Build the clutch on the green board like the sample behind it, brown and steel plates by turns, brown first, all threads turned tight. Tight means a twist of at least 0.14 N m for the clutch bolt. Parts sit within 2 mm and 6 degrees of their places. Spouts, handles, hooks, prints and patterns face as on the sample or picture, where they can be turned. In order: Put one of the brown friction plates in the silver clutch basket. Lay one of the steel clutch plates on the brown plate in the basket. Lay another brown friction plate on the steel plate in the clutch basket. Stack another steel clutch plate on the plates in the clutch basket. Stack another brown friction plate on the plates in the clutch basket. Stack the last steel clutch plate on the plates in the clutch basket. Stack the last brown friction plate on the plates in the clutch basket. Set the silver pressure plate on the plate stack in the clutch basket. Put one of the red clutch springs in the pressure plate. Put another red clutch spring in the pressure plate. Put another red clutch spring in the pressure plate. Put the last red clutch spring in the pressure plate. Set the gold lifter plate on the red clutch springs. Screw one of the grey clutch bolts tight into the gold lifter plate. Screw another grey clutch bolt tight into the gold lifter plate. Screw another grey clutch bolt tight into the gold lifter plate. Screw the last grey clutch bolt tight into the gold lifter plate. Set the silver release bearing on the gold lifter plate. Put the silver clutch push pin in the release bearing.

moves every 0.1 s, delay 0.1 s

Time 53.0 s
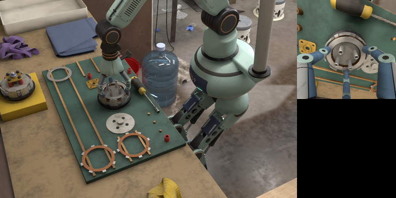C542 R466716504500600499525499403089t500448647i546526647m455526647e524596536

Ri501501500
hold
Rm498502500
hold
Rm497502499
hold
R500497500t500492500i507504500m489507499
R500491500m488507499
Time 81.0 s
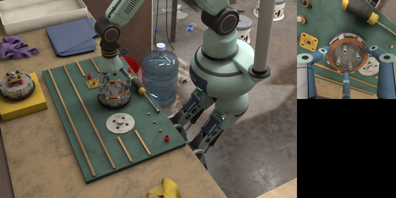C542 R465715505500600500541499409094t500446647i549527647m452527647e524596537

hold
hold
Rt500505500i492496500m508497500
Rt500501500i500500499m499500500
Rt500498500i502501500m498501500
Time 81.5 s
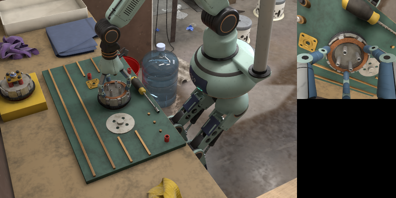C542 R465716505500600500541499409094t500446647i549527647m452527647e524596537

Rt500496500i503502500m497502500
Rt500495500i502502500
Ri501501500
hold
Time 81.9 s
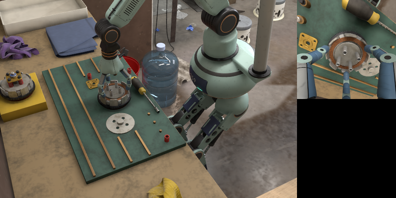C542 R465716505500600500541499409100t500442647i551529647m450528647e524596537

hold
R500495500t500497500i502501500m496503500
R501488498m495504500
R503483487500499500500i502501500m497502500
R507482474500498500500i501501500m500501500
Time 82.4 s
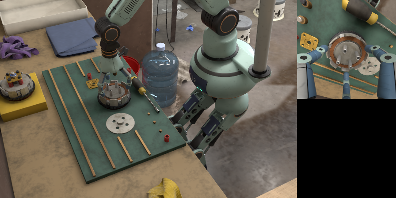C542 R465713505500600499541499409105t500439647i552530647m447530647e525595537

R510488462500497500500m501500500
R512496454500497500500
R512500451500497500500
R512503452500496500500
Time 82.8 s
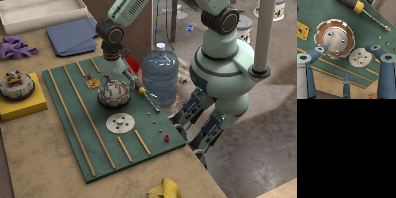C542 R469708490500600500544500410106t500439647i553530647m447531647e527596532

R511513459
R508523469499498500500
R504527482
R502525492499499500500
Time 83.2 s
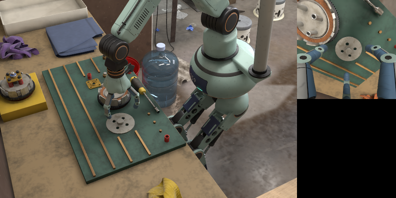C542 R474713472500600500548500412106t500439647i553530647m447531647e525601523

R501515498
R500506500
hold
hold
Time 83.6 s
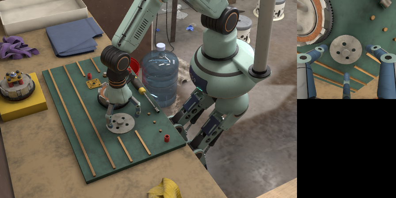C542 R474720470500600499549499413106t500439647i553530647m447531647e523605520

hold
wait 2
R500507500
R500514500
R500519500
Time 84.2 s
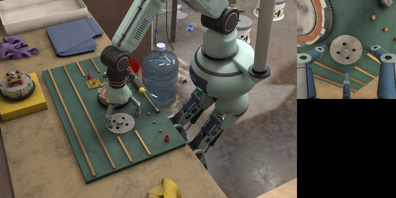C542 R474721470500600499549499413106t500439647i553530647m447531647e523605520

R500519500
R500513500
R500506500
hold
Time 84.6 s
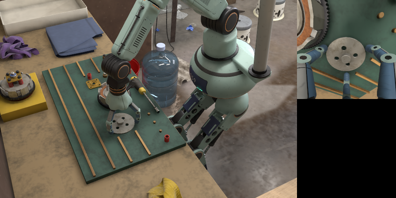C542 R474729470500600499549499413106t500439647i553530647m447531647e521609517

R500501500
hold
R500500500
hold
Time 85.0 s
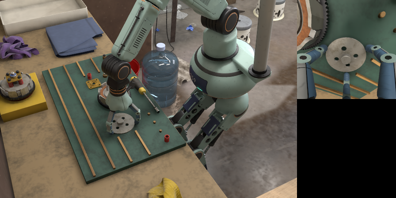C542 R474729470500600499548499413106t500439647i553530647m447531647e521609517

hold
Rt500505500i496498500m504498500
hold
Rt500500499i496498500m504498500
Rt500498500i500499500m504497500
Ri501500500
Rt500505500i493496500m506496500
Rt500508500i491495500m507496500
Rt500508500i490495500m507496500
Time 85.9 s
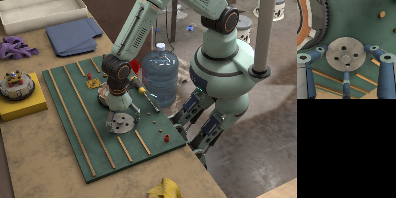C542 R474729470500600499549499413097t500441647i548527647m453527647e521609517

Rt500508500i491495500m508495500
Rt500507500i490494500m509495500
Rt500507500i488494499m511494499
Rt500508500i487493499m512493499
R500500500t500509499i486492498m514493498
R500498500i484491498m515492498
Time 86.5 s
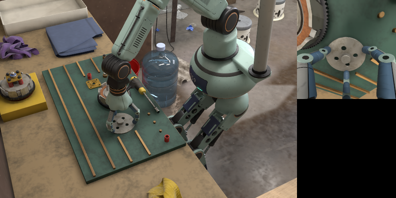C542 R474729470500600499549499413089t500448647i545526647m455526647e521609518

R500494500t500511499i483491498m516491498
R500489500t500512499i482490498m517490498
R500480500t500513499i481490497m519490497
R499472501
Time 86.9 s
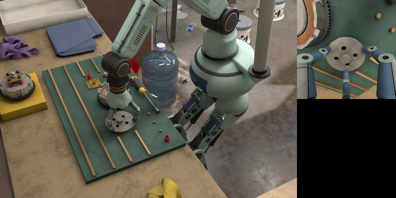C542 R474725470500600499548499413089t500447647i545526647m455526647e522608518

R499467502
R499467506
R496469516
R493475528
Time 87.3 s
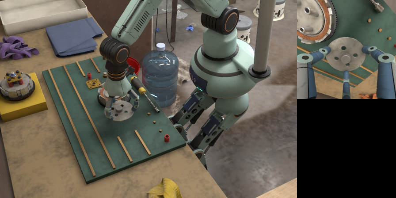C542 R474712472500600499548499413089t500447647i545526647m455526647e526601523

R491484539
R489494546
R488499548
R489501546
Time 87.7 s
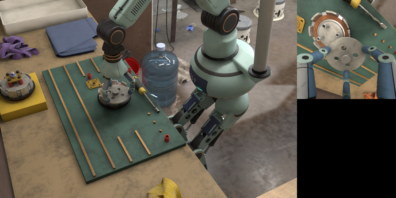C542 R469706489500600499549499413089t500447647i545526647m455526647e528595532

R492502536
R495504526
R497503513
R499502503
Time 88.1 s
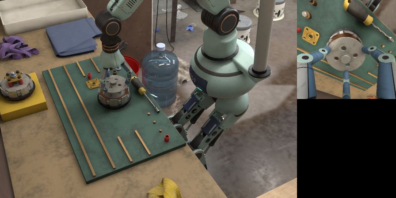C542 R466707504500600499549499413089t500447647i545526647m455526647e528593538

hold
R500500499
R500500500
hold
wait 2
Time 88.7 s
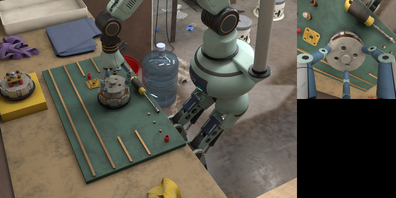C542 R466708504500600499549499413089t500447647i545526647m455526647e528593538

R500503500
R499506500
R499508500
R500508500
R500509500
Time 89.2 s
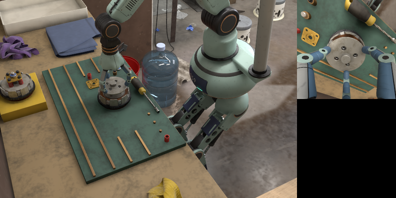C542 R466710504500600499549499413089t500447647i545526647m455526647e526594538

R500509500
R500509501
R500508500
R500505500
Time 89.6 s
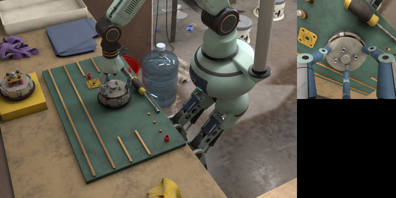C542 R466714504500600499549499413089t500447647i545526647m455526647e525595537

hold
hold
R500500500
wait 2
R500500500t500510499i485493498m514493498
Rt500503500i495498500m505498500
Rt500499500i501501500m499501500
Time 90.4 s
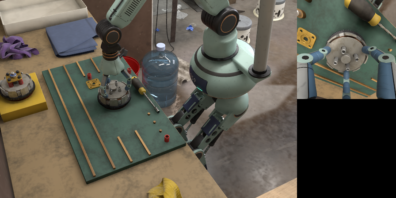C542 R466716504500600499548499413089t500447647i545526647m455526647e524596536

Rt500496500i503502500m497502500
Rt500496500
hold
hold
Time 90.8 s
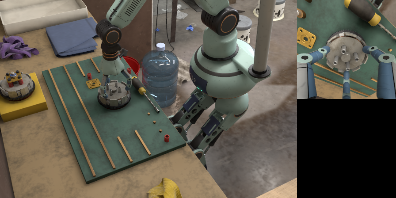C542 R466716504500600499549499413094t500445647i547527647m453527647e524596536

hold
R500494500t500513499i490495499m510494499
R499488502
R491483511t500512497i490494497m510494497
R482482521500499500500t500510493i490494491m510494491
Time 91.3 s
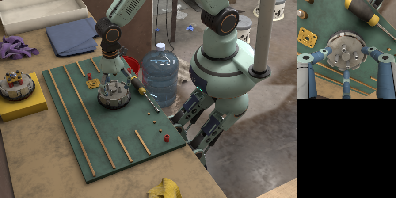C542 R466713504500600499549499413078t500454646i541524646m459524646e525595537

R474488530500498500500t500511489i488493487m511493487
R469495536500497500500t500511489i490494489m510494489
R466499539500497500500t500509493i491495494m509495494
R466500540501497500500i491495498m509495498
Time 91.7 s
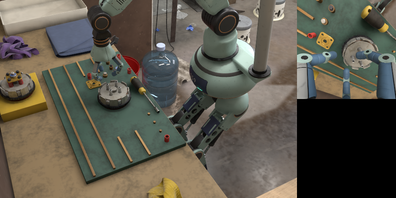C542 R455708516500600499551499414048t500467635i528516634m472516634e522595542

R468503539i495497500m505498500
R469507537500498501500t500503500i496497500m504498500
R474516531500498501500t500505500m502499500
R480525524501498501500t500499499i496498499m504498499
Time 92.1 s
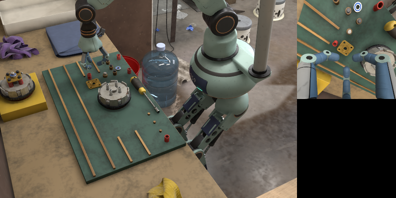C542 R441709533500600499554499416034t500473633i520512633m480512633e514601548

R489527513t500500498i494497497m506496497
R495524505t500501499i498500499m501499499
R499516501500500500500t500506499i496498498m503498498
R500507500t500501501i501501501m499501501
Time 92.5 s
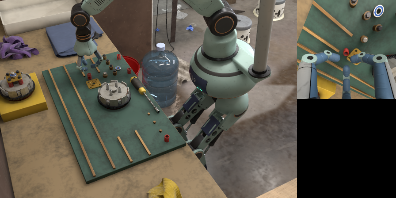C542 R435720540500600500556500417025t500475631i516509631m484509631e507607550

Rt500503499i497498499m503498499
Rt500501501i504502502m497502502
hold
R500500500
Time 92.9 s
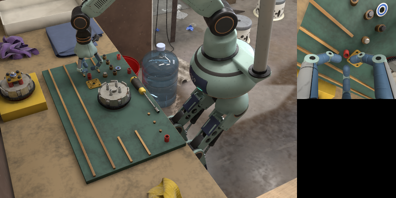C542 R435722540500600500556500417023t500479632i516509631m484509631e506608550

hold
hold
R500505500
R500512500
R500517500
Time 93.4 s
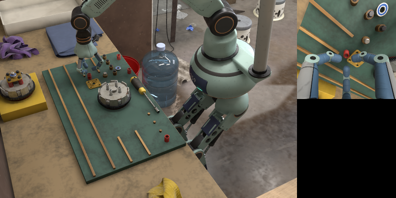C542 R435723540500600500556500417027t500479632i519511632m482511632e505609549

R500518500
R500512500
R500505500
hold
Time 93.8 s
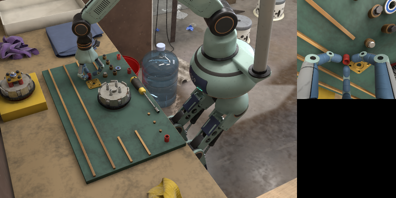C542 R435729540500600500556500417027t500479632i519511632m482511632e503612549

R500501500
hold
hold
hold
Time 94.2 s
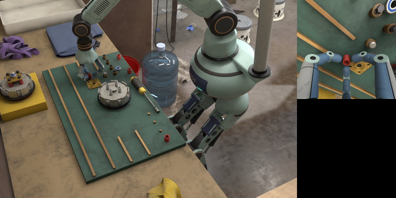C542 R435730540500600500556500417027t500479632i519511632m482511632e503612549

Rt500505500i496497500m504498500
hold
Rt500505500i496497500m504498500
Rt500504500i495498500m504497500
Rt500503500i496498500m504497500
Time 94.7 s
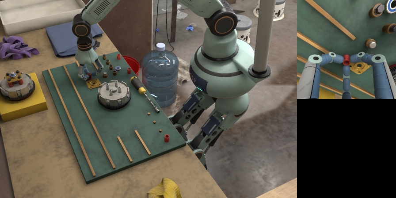C542 R435730540500600500556500417017t500484632i515508633m485509632e503612549

Rt500501500i498499500m502499500
Rt500500499i498498498m502499498
Rt500502498i495497496m505498496
Rt500504496i493496494m507496494
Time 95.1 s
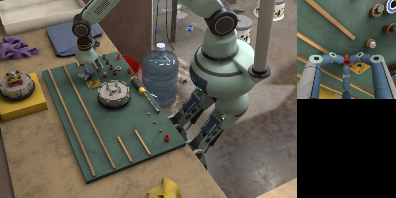C542 R435730540500600500556500417015t500485633i513507633m487507633e503612549

Rm506497496
Ri494497496
Rt500504498
hold
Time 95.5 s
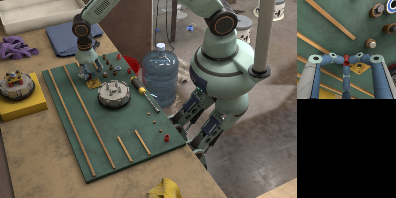C542 R435730540500600500556500417013t500485631i512507631m487507631e503612549

hold
R500494500
R500487500
R501478499
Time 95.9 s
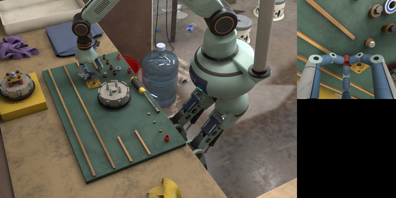C542 R435728540500600500556500417013t500485631i512507631m487507631e503612549

R502470497
R505467492500499500500
R509467487
R515473478500499500500
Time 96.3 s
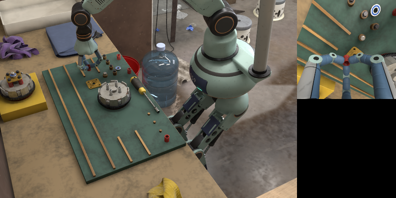C542 R437715538500600500556500417013t500485631i512507631m487507631e508606549

R520480469500498500500
R525488462500497499500
R528495459
R529498458500498499500
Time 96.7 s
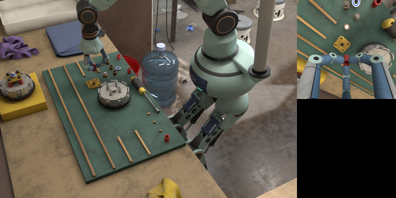C542 R446708524500600500559500419013t500485631i512507631m487507631e517599545

R528498458500497500500
R527499459499497500500
R525500463499498500500
R520502470500498499500
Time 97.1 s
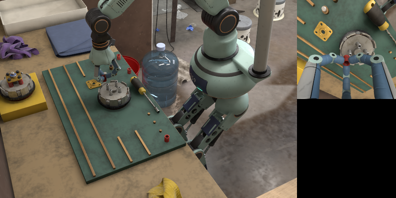C542 R458707506499600500562500421013t500485631i512507631m487507631e523596539

R514503478
R507503489
R502502497499500500500
R500501500
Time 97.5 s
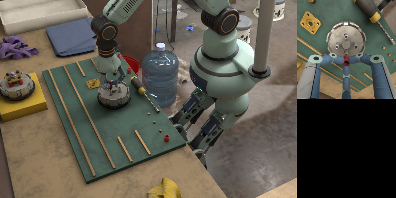C542 R463708498500600500563500422013t500485631i512507631m487507631e525596535

Ri495496497
hold
hold
hold
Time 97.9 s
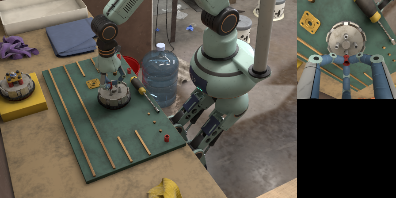C542 R463708498500600499563500422013t500485631i513506632m487507631e525596535

R500503501500499500500
R500507501
R500508500
R500509500
